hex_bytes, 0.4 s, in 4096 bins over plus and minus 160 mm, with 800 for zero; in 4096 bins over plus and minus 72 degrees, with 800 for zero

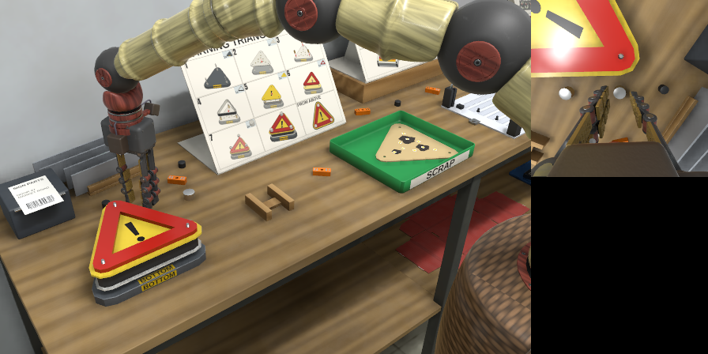R -269 657 923, 0 100 -1, -92 0 39, 38. Base. Camera 709, -1 55 83, 100 1 0

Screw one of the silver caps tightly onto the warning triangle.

80280E93B8067F47FFB6D800800800
